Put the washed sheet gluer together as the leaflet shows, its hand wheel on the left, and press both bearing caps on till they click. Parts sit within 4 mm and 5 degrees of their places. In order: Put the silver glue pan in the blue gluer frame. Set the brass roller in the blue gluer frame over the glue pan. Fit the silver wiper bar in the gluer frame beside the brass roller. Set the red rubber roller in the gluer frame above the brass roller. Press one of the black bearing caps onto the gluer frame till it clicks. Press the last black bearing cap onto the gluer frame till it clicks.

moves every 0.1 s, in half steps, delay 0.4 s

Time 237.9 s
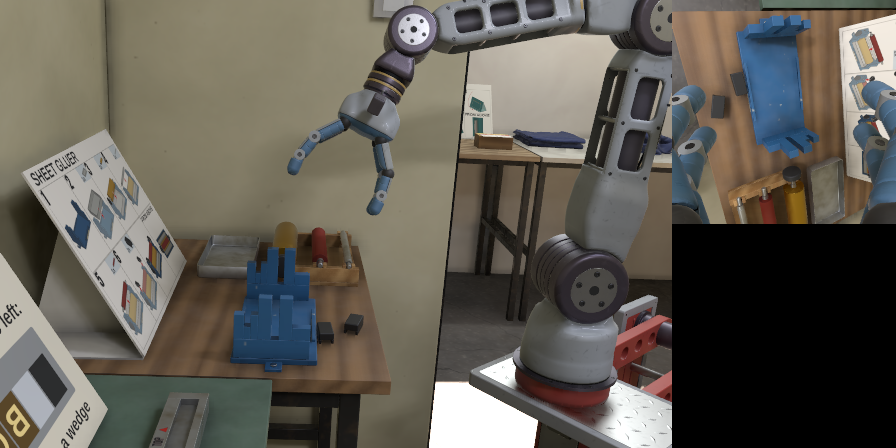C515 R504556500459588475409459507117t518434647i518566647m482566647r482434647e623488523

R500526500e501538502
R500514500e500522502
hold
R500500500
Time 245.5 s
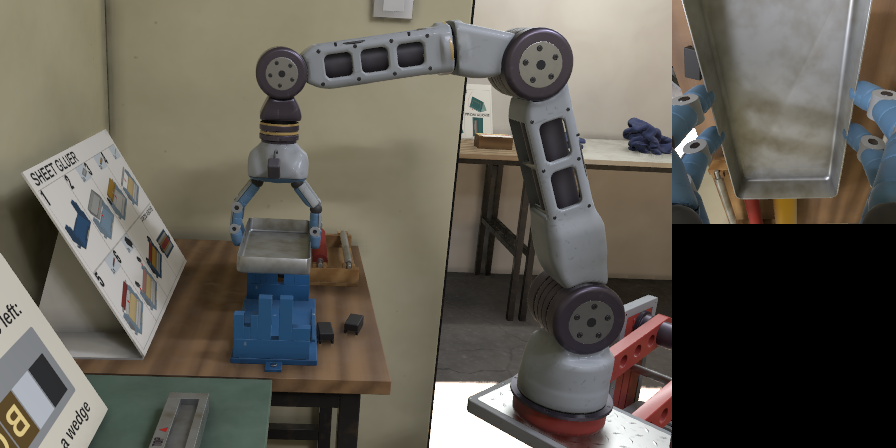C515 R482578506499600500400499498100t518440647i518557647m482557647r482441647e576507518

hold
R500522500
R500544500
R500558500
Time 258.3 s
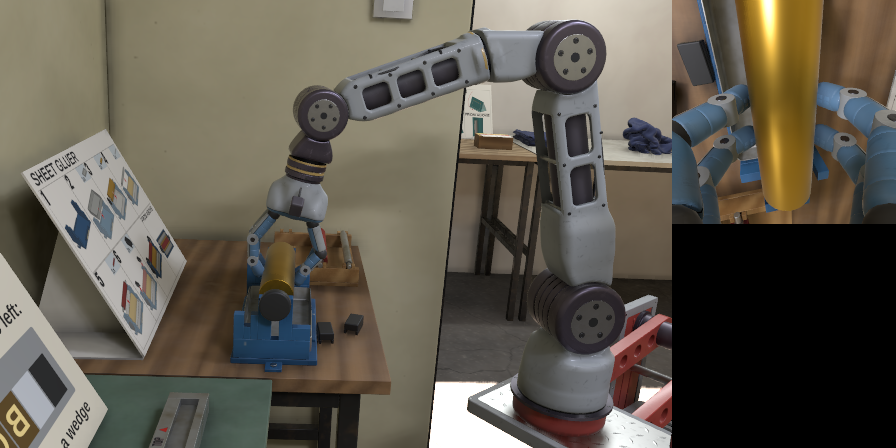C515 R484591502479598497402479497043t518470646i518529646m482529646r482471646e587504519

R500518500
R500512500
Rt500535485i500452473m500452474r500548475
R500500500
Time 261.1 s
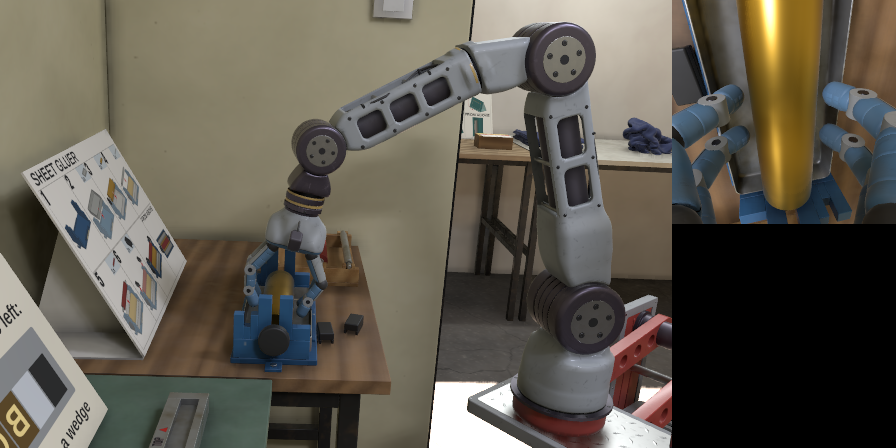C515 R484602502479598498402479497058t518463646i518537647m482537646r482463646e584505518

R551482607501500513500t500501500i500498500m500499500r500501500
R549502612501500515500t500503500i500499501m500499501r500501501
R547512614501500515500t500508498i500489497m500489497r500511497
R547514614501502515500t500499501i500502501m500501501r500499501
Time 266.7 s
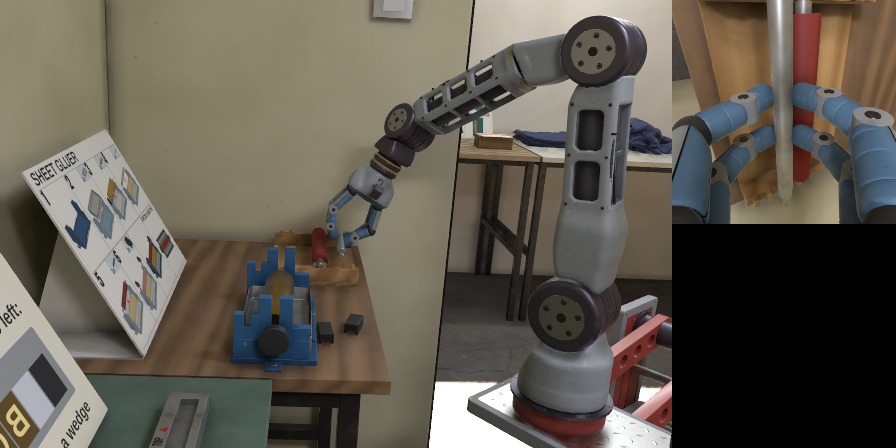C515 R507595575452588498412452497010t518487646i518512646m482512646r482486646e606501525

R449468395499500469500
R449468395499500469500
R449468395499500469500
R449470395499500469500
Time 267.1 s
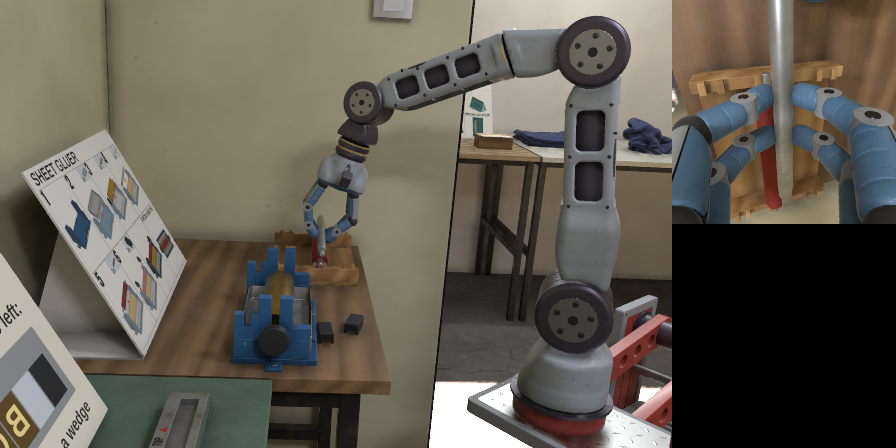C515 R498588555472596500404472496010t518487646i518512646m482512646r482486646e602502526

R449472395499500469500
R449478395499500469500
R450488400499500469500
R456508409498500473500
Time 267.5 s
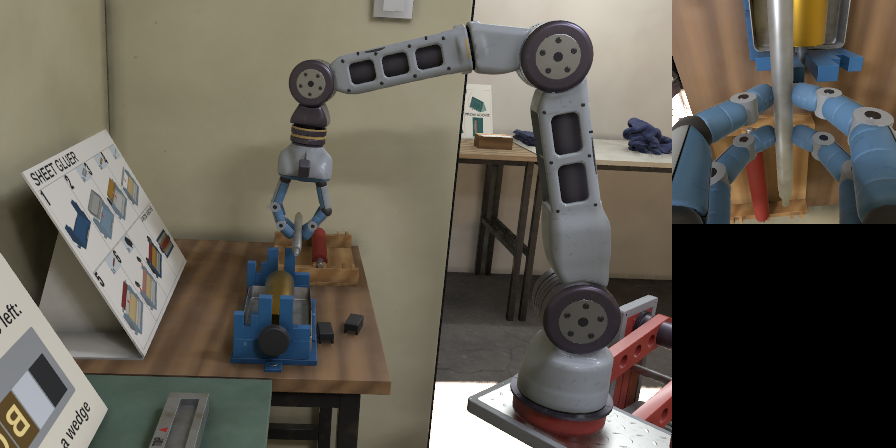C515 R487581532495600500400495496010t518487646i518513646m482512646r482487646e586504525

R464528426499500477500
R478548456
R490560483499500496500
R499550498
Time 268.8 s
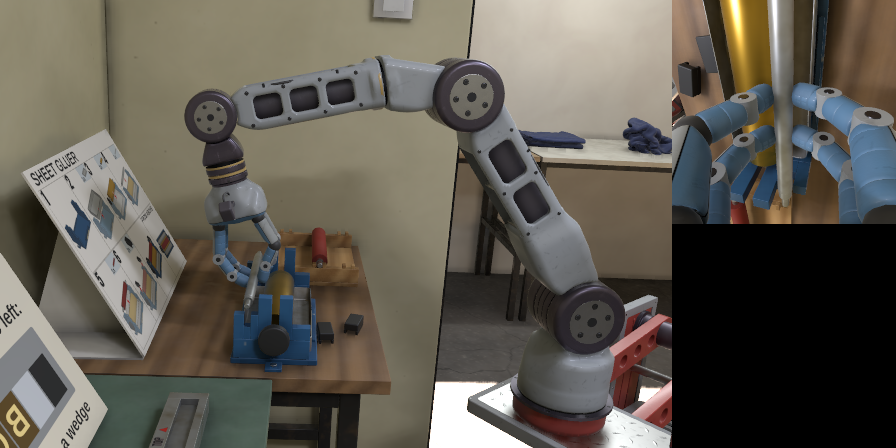C515 R473592502526597500403526496010t518487646i518513646m482512646r482487646e550520515

R500508500
R500510500
R500508500
R500510500
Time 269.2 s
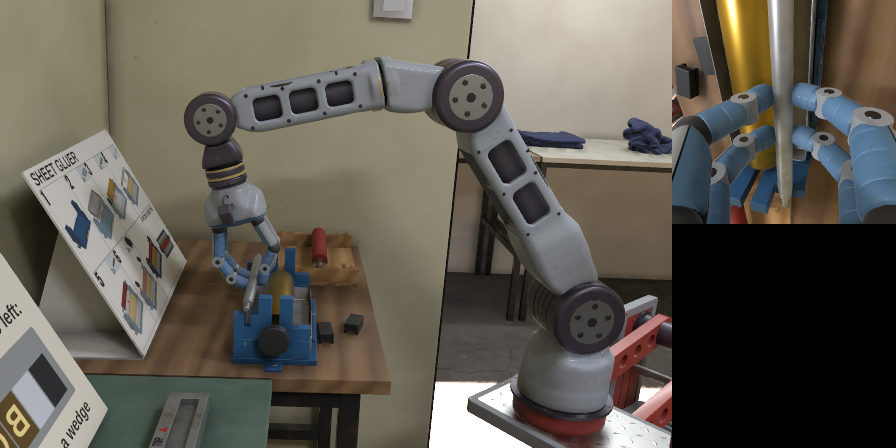C515 R473593502525597500403525496010t518487646i518513646m482512646r482487646e550520515

R500510500
R500510500
R500508500
R500508500
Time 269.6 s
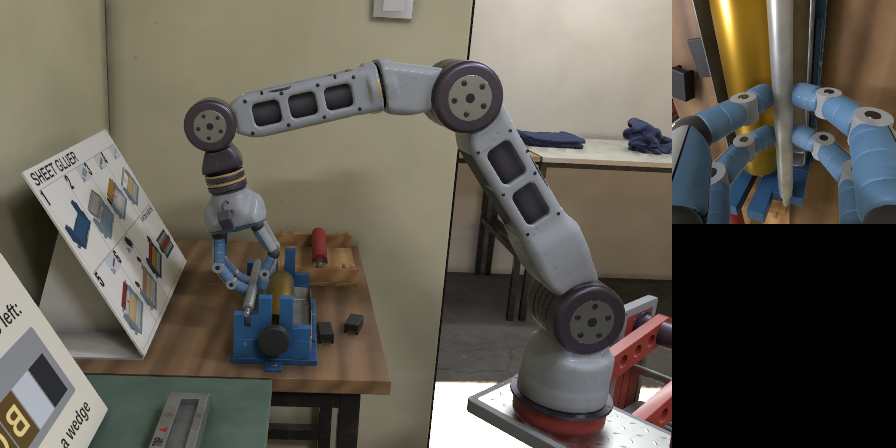C515 R473595502526597500403525496010t518487646i518513646m482512646r482487646e550520515

R500506500
hold
R500500500
hold
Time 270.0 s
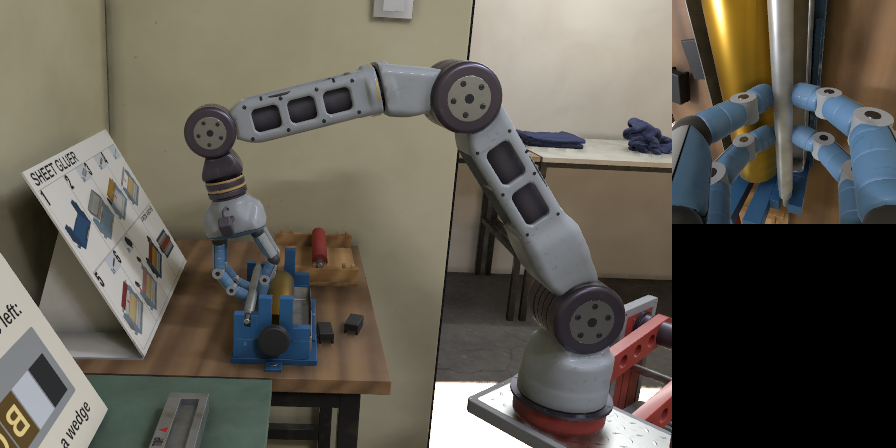C515 R473598502526597500403526496010t518487646i518513646m482512646r482487646e550520514

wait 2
R500500500t500508497i500490496m500490496r500512496
Rt500503499i500496499m500496499r500504499
Rt500499500i500501500m500501500r500499500
hold
Rt500499500r500499500
Rt500499500i500501500m500501500
Rt500497500i500502500m500502500r500497500
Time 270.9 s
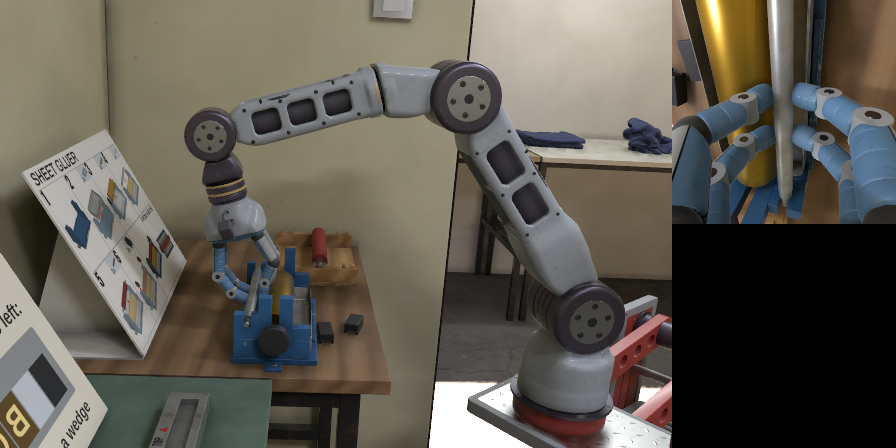C515 R473599502525597500403525496010t518487646i518513646m482513646r482486646e549521514

hold
Rt500497500
Rt500497500r500498500
Rr500498500
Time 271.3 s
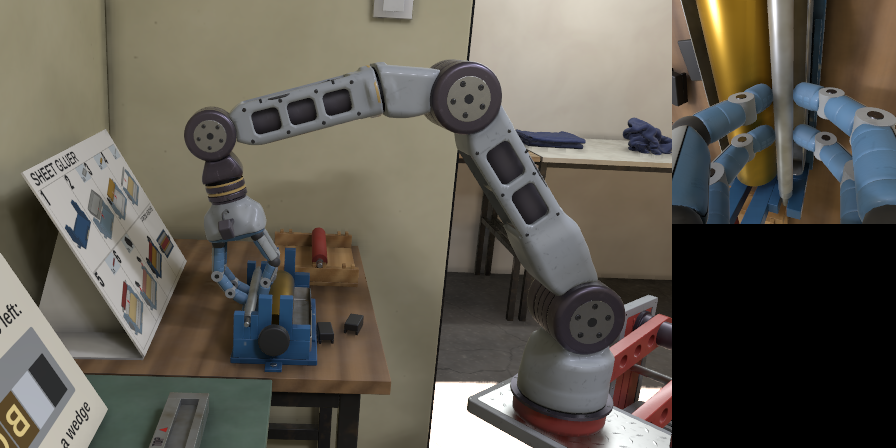C515 R473599502525597500403525496014t518485646i518515646m482514646r482485646e549521514

hold
hold
Rt500498501
hold
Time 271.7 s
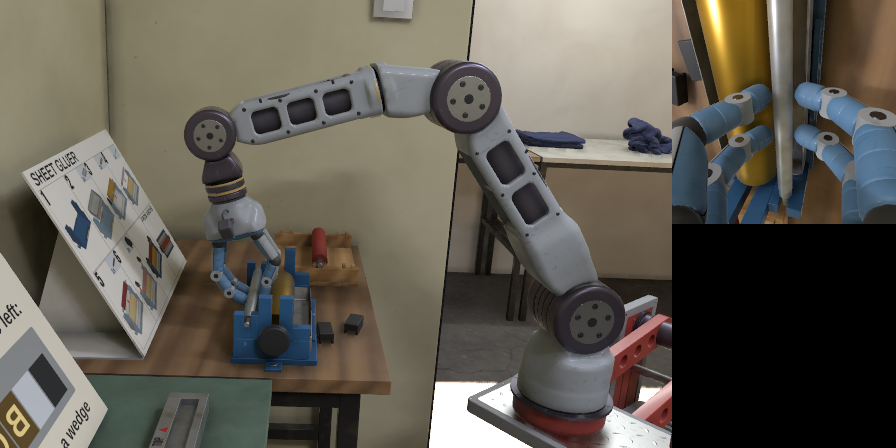C515 R473598502526597500403526496017t518483645i518516646m482516646r482483646e549521514

hold
Rt500495501i500503500m500503500r500496500
Rt500494502i500504500m500504500r500495501
Rt500493502r500494501
Rt500493502
Rt500493502r500496501
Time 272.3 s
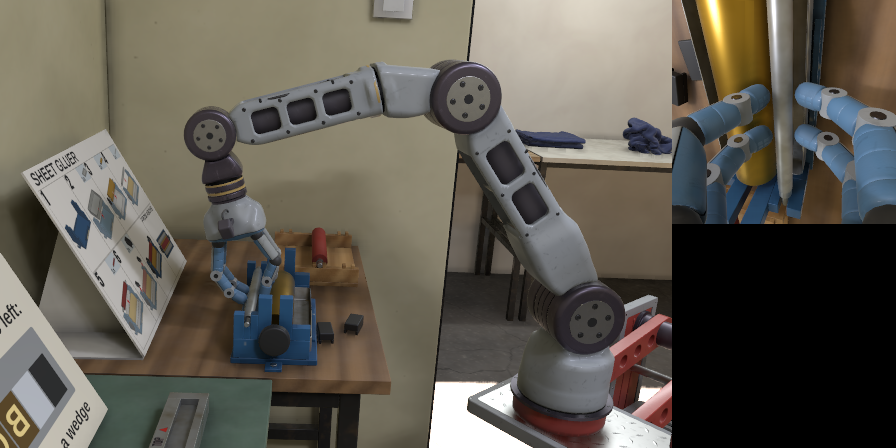C515 R473598502526597500403526496018t518483645i518516646m482516646r482482646e549521514

Ri500501500m500501500
Rt500493502
R498490500t500488502i500505500m500505500r500492501
R492468500t500483502i500508500m500508500r500487501
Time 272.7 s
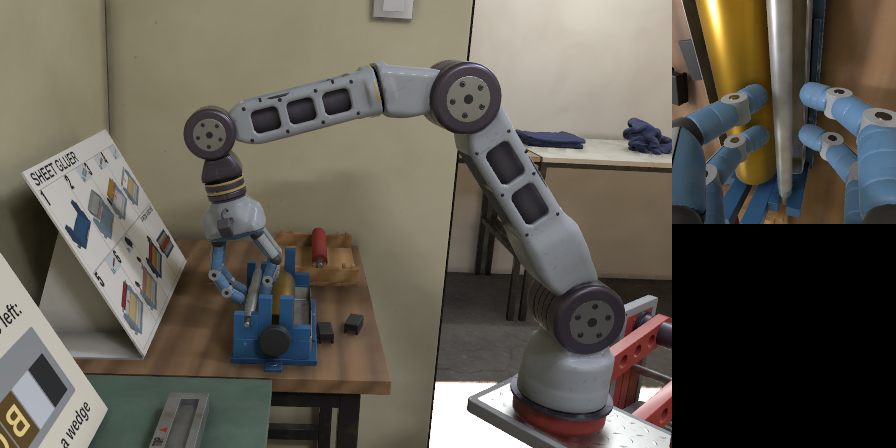C515 R473598502526597500403526496024t518480646i518520646m482520646r482479646e549521515

R489440510501500502500i500508500m500508500r500491500
R490414524501500506500t500499499r500497500
R504420552498500516500t500505499r500501500
R527454587498500524500r500502500
R546484610499500531500
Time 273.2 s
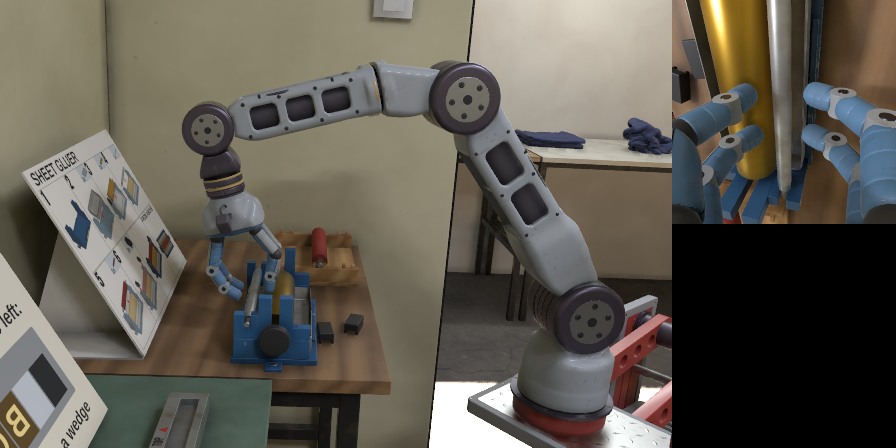C515 R472595502526597500403526496038t518470648i518524646m482524646r482472647e549521514

R555504614500500533500
R558510612500500533500
R558514612498500533500
R558514612498500533500
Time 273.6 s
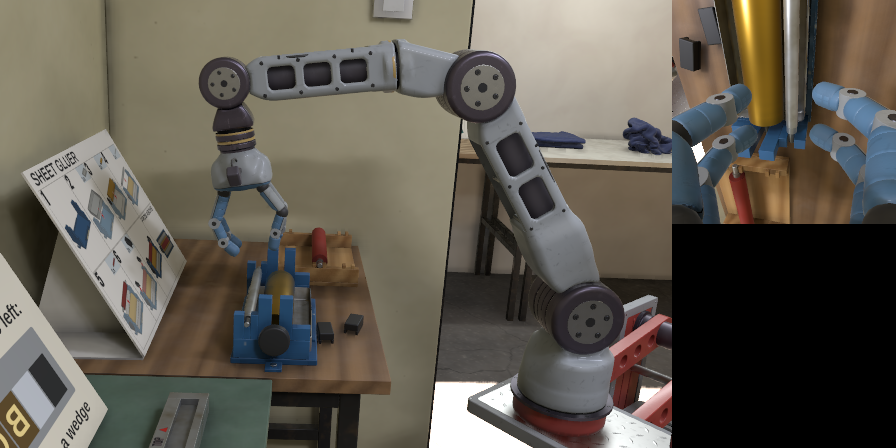C515 R473581513515599499401515496044t518469647i518529646m482529646r482469647e558515519

R558514612500500533500
R556514612501500531500
R556516612499502531500
R554516609499502531500
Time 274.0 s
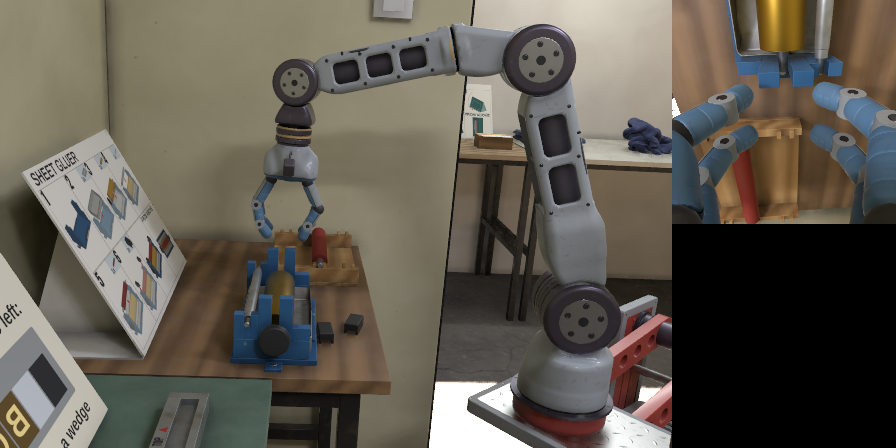C515 R485583537491600498400491496043t518470647i518529646m482529646r482470647e583505526

R551516605501500531500
R544516593502500527500
R535516576501500523500
R522518555500500516500
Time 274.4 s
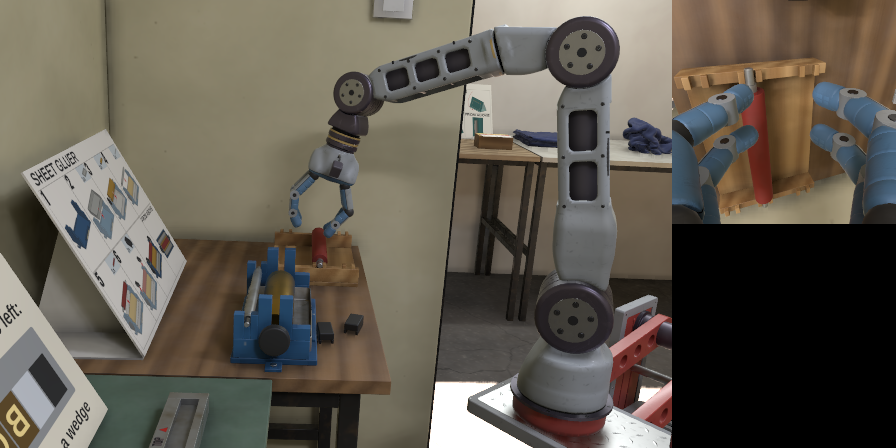C515 R495585558470596498405470496043t518470647i518529646m482529646r482470647e600502527

R505520532
R497516514501500502500
R497508503
hold
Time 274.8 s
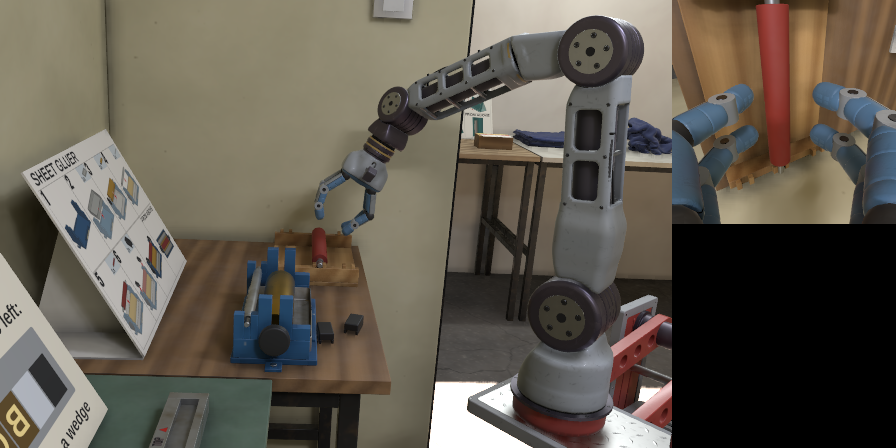C515 R505589581449586498414449497043t518470647i518529646m482529646r482470647e606502526

hold
hold
hold
R498502500
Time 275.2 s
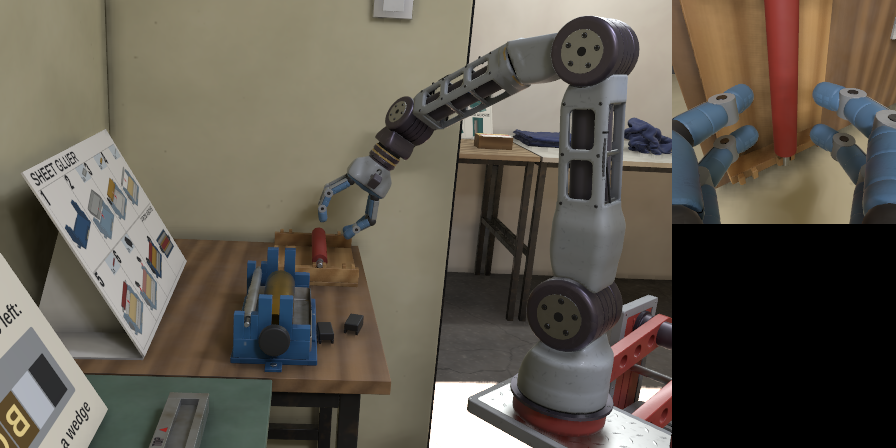C515 R506592586446584498416446497043t518470647i518529646m482529646r482470647e604502528

hold
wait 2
R490516498
R480534497
R472544497
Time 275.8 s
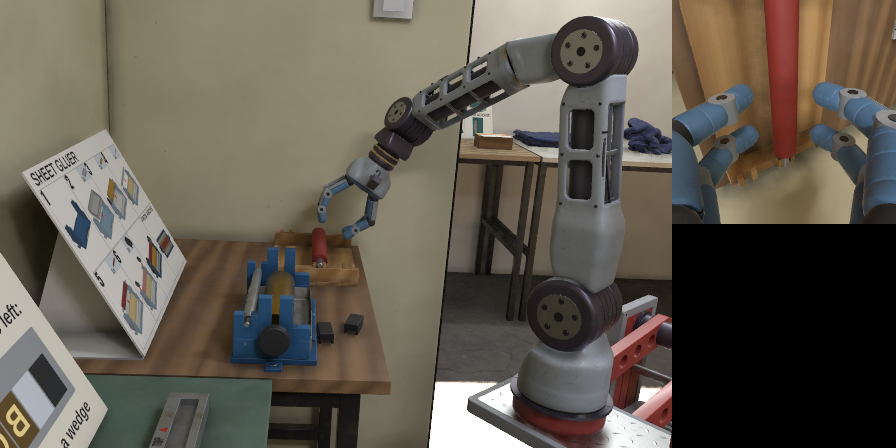C515 R506592586446584498416446497043t518470647i518529646m482529646r482470647e604502528

R471542499
R476536498
R484524498
R492512500
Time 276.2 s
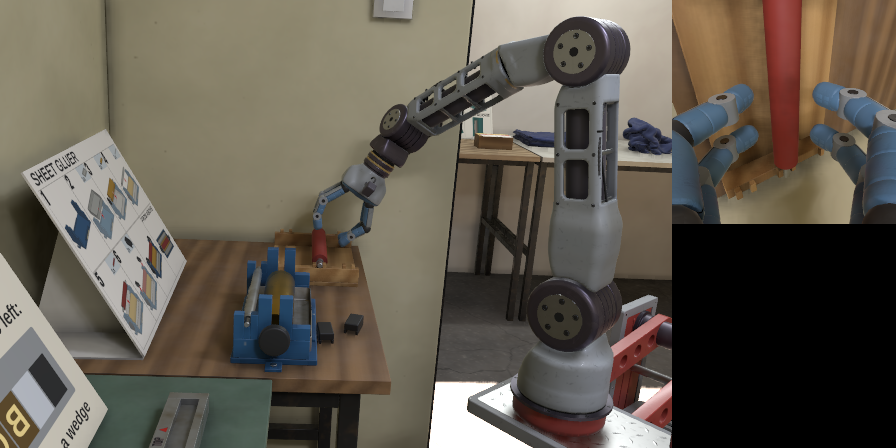C515 R504596585446584498416446497043t518470647i518529646m482529646r482470647e602502530

hold
R500500500
hold
Rt500502500i500499500m500499500r500502500
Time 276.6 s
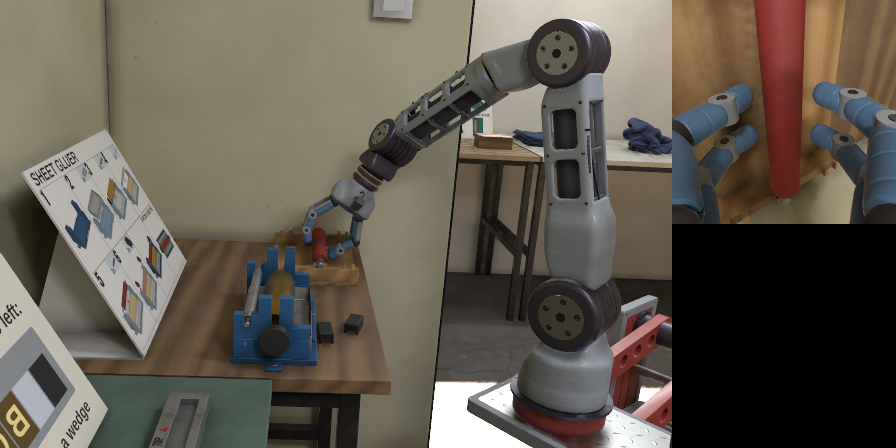C515 R499603585446584498416446497043t518470647i518529646m482529646r482470647e596503534

Rt500506500i500495500m500495500r500506500
Rt500509500i500492500m500492500r500509500
Rt500506500i500490500m500490500r500507500
Rt500506500i500495500m500495500r500506500
Rt500501500i500495500m500495500r500505500
Rt500507498i500492498m500493498r500509497
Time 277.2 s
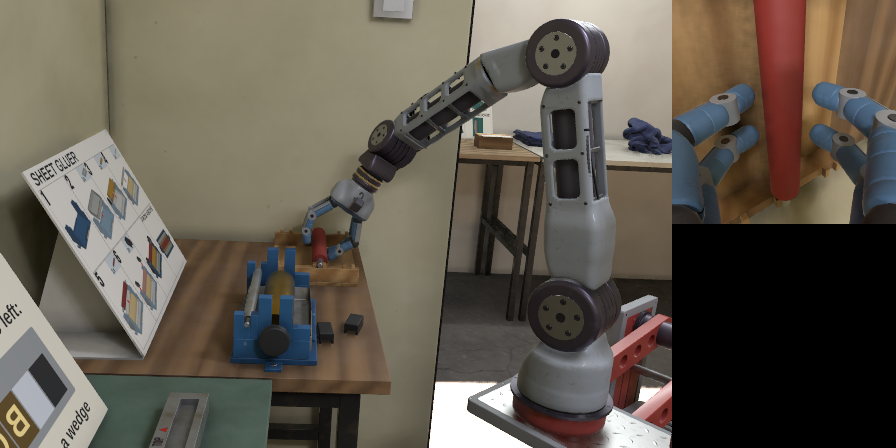C515 R498604585446584498416446497040t518472647i518528646m482528646r482472647e595503534

Rt500513495i500483494m500483494r500518493
Rt500519492i500476489m500476489r500526488
hold
Rt500517493m500477490r500524490
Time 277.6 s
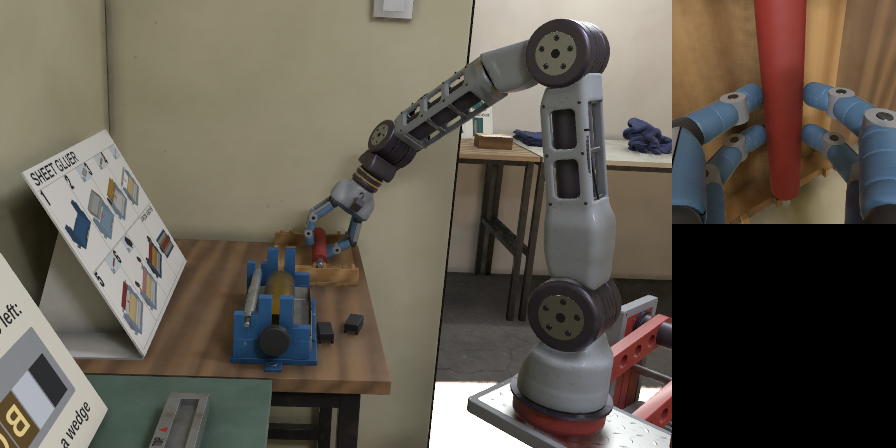C515 R498603585446584498416446497027t518478647i518521647m482521647r482478647e595503534

hold
hold
hold
hold
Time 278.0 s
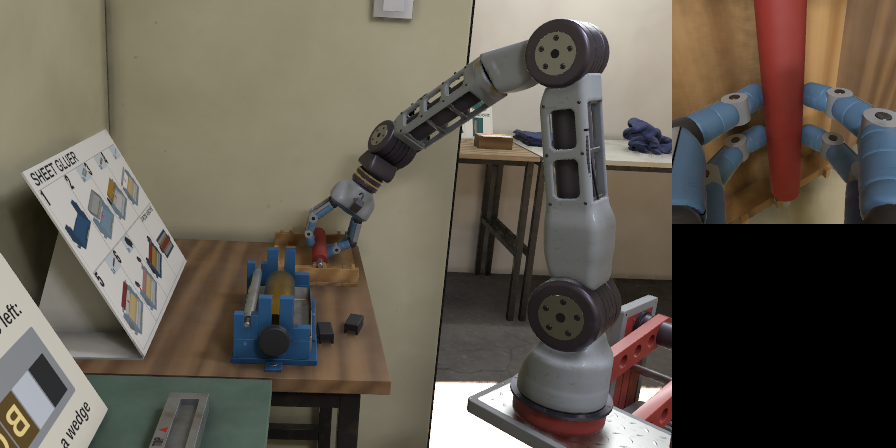C515 R498604585446584498416446497024t518480646i518520646m482520646r482480646e595503534

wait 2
R500470502
R499442498
R496420474500502500500
R492414447
R488430413500500498500
R481458389501498496500
R478480376499498496500
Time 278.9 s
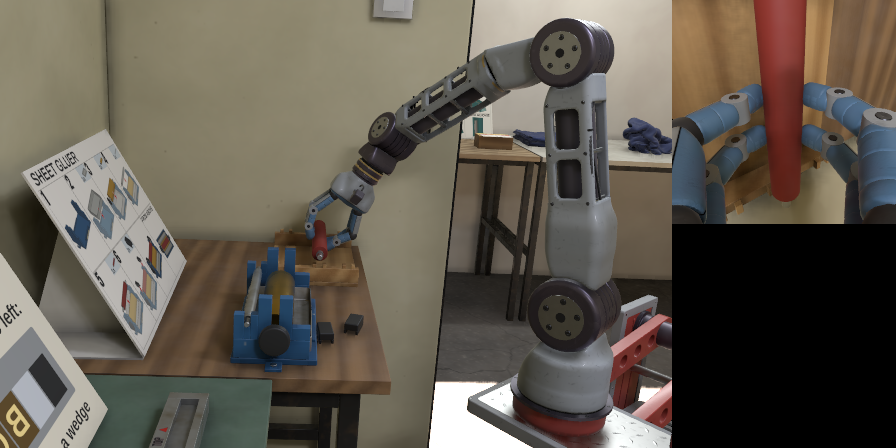C515 R498598585446584498416446497024t518480646i518520646m482520646r482480646e598503533

R479486374499500496500
R479488374499500496500
R479488372
R479488372499500498500
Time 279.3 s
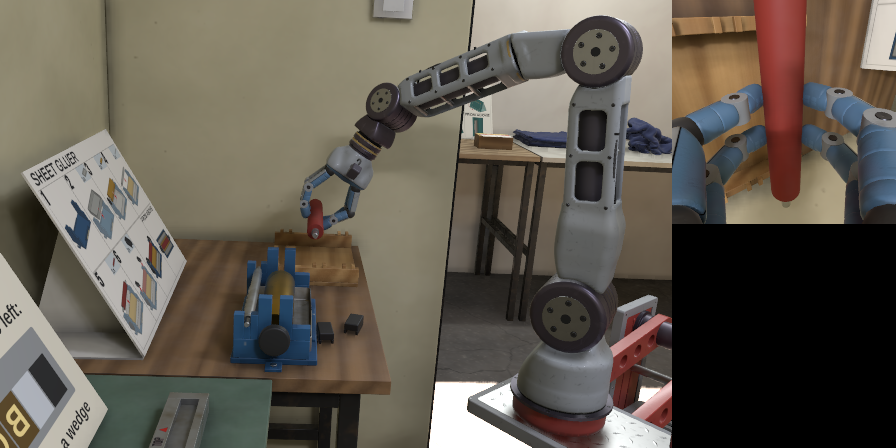C515 R495584568447585499415447497024t518480646i518520646m482520646r482480646e607501524

R479488374499500496500
R478492376499498496500
R479494380499498498500
R483502397499500498500
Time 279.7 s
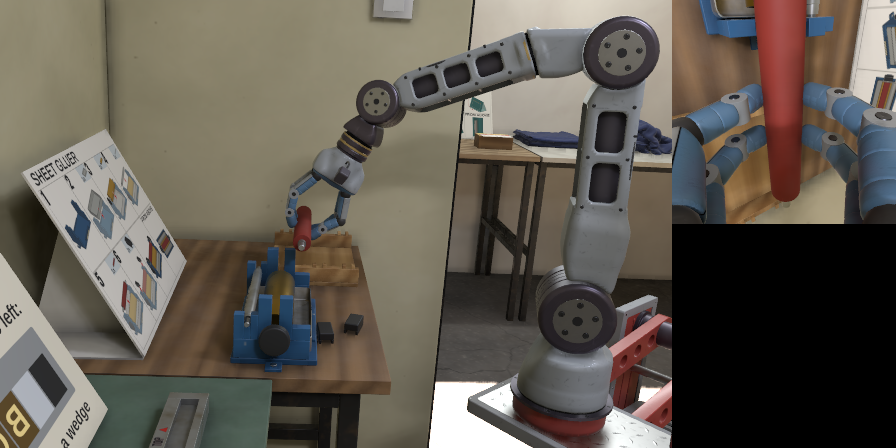C515 R490582541450586499414450497024t518480646i518520646m482520646r482480646e611501522

R486512419499500498500
R493524453
R496528483
R500518500
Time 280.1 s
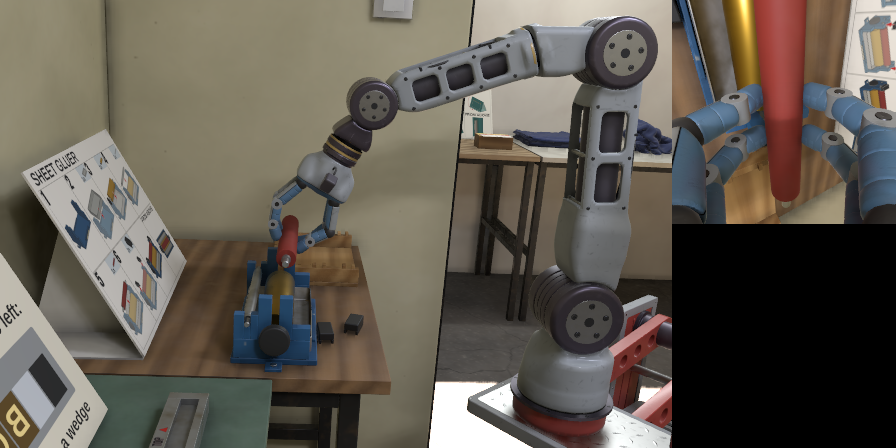C515 R486580517452588499412452497024t518480646i518520646m482520646r482480646e607501522

hold
R502500500
hold
hold
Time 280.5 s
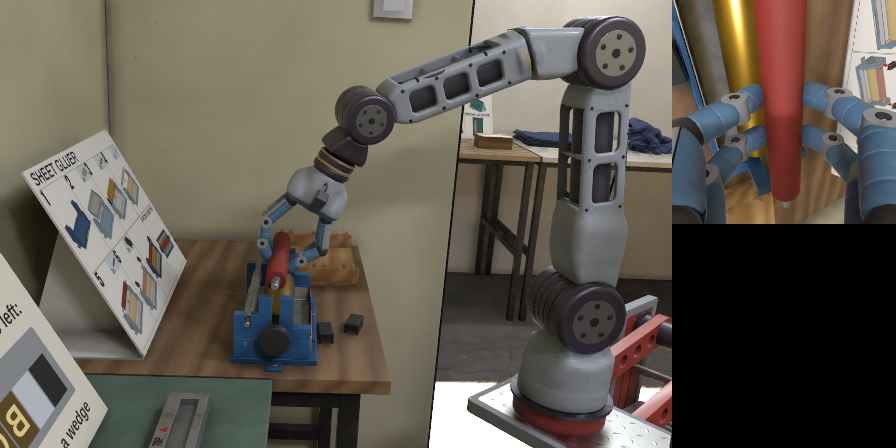C515 R484584502453588499412453497024t518480646i518520646m482520646r482480646e602502521

R500502500
R502506500498498500500
R502508500
R500508500
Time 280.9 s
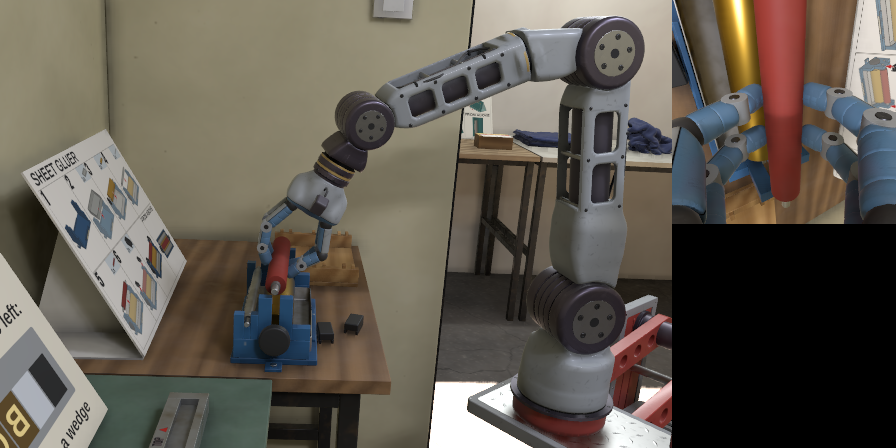C515 R484585503453588498412453497024t518480646i518520646m482520646r482480646e602502521

R500510500
R502510500
R502508500
R500508500
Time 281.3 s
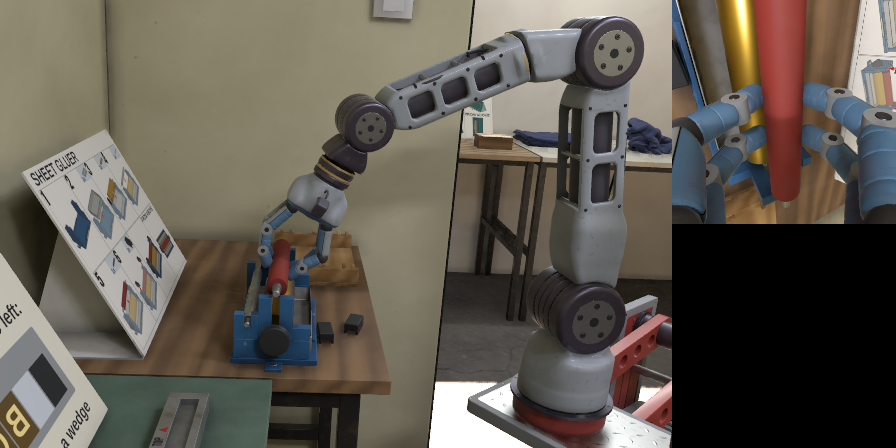C515 R484586503453588497412453497024t518480646i518520646m482520646r482480646e602502521

R500508500
R500508500
R500508500
R500510500
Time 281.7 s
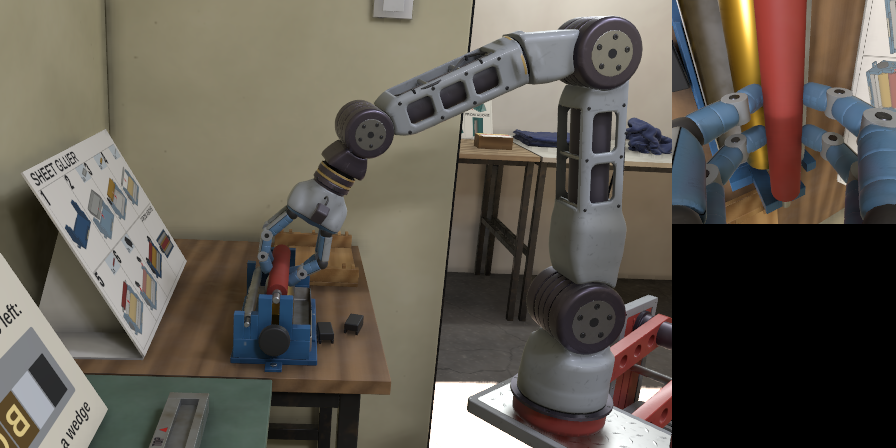C515 R484589503453588497412453497024t518480646i518520646m482520646r482480646e601502521

R502510500
R502508500
R500504500
hold
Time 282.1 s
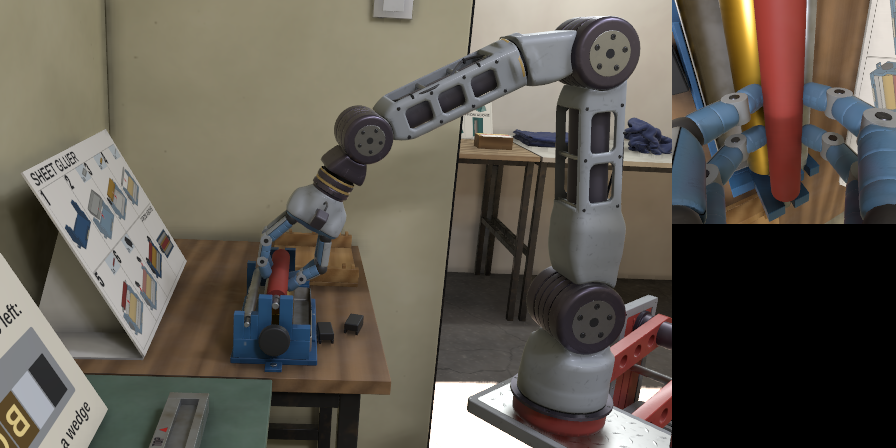C515 R484591503453588497412453497024t518480646i518520646m482520646r482480646e600502521

hold
hold
R500502500t500509497i500488496m500488496r500512496
Rt500501500i500499500m500499500r500501500
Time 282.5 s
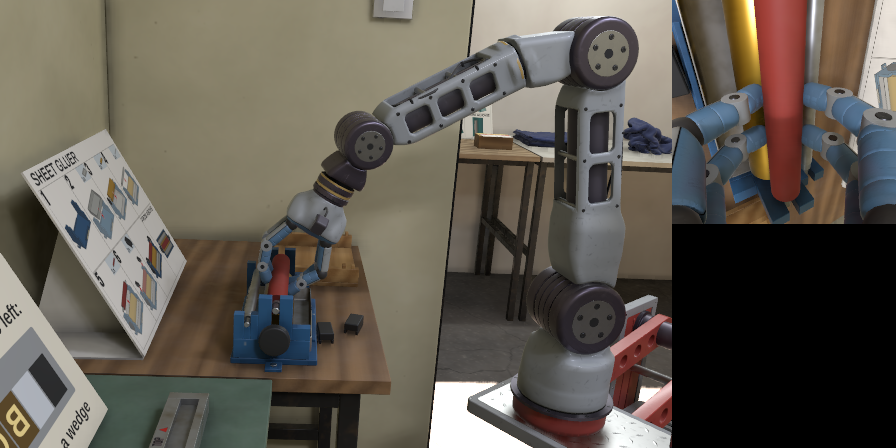C515 R484593503453588497412453497024t518480646i518520646m482520646r482480646e599502521

Rt500499500i500501500m500501500r500499500
Rt500499500
Rt500499500r500499500
Rt500499500i500500499m500500499r500499500
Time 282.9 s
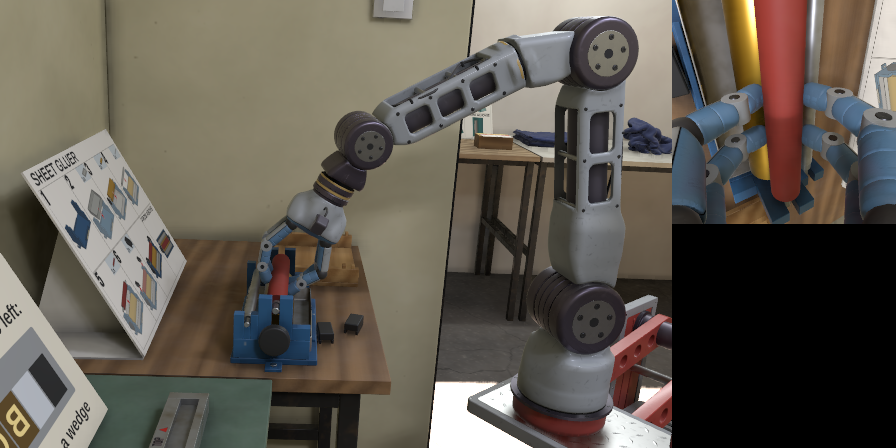C515 R484593503453588497412453497024t518480646i518520646m482520646r482480646e599502521

Rt500495500i500504500m500504500r500495500
Rt500494500i500506500m500505500r500494500
Rt500496500r500494500
Rt500499500i500502500r500497500
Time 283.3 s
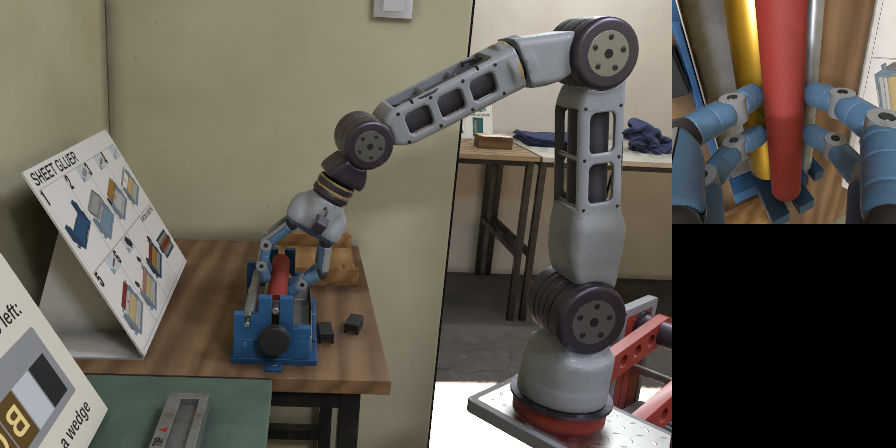C515 R484593503453588497412453497028t518478647i518522646m482522646r482478646e599502521

Rr500500501
Rr500501500
hold
hold
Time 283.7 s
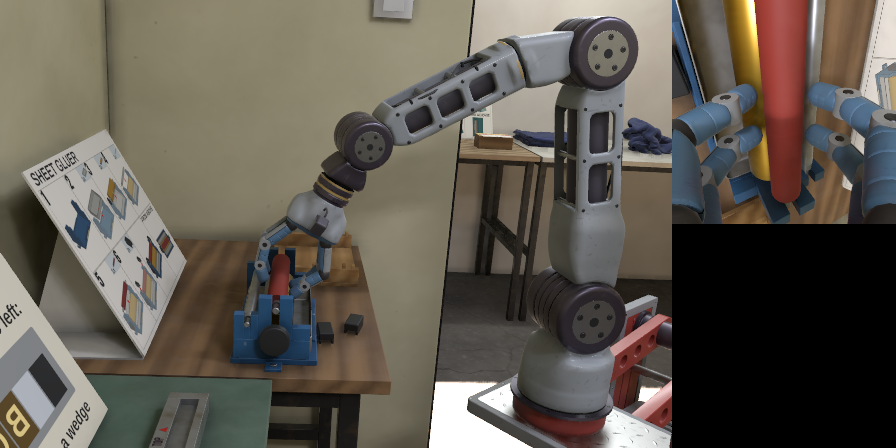C515 R484593503453588497412453497037t518473647i518526646m482525646r482474646e599502521

R513476499t500501500r500501500
R530456503499502498500t500507498i500491498m500492498r500510498
R550458514484504490500t500501500i500499500m500500501r500501500
R566482524466508478500t500505499i500494499m500494499r500506498
R570502527457510471500t500498501i500503501m500502501r500497501
R566518526454510470500
